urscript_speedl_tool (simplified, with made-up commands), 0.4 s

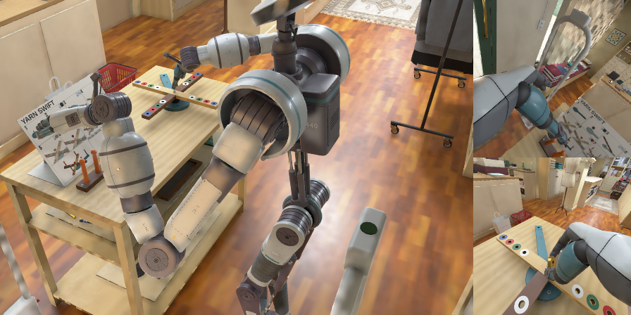R -276 1060 1977, -39 92 9, 16 -3 99, 17, tips 21 32 153, 23 81 155, 9 56 79. L -533 799 1227, -40 57 72, 84 -10 54, 119, tips 21 14 152, 30 -130 154, 6 -130 154. Base. Camera 1182, 1 61 80, 100 -1 0

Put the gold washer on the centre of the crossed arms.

right: speedl(in_tool([0.009, 0.003, 0.005, 0.06, -0.67, -0.24]), a=5)
right: rq_move(252)
right: set_thumb([0.000, 0.000, 0.000])
right: set_index([0.000, 0.000, 0.000])
right: set_middle([0.000, 0.000, 0.000])
left: speedl(in_tool([0.000, 0.000, 0.000, 0.00, 0.00, 0.00]), a=5)
left: rq_move(0)
left: set_thumb([0.000, 0.000, 0.000])
left: set_index([0.000, 0.000, 0.000])
left: set_middle([0.000, 0.000, 0.000])
set_base([0.000, 0.000, 0.000])
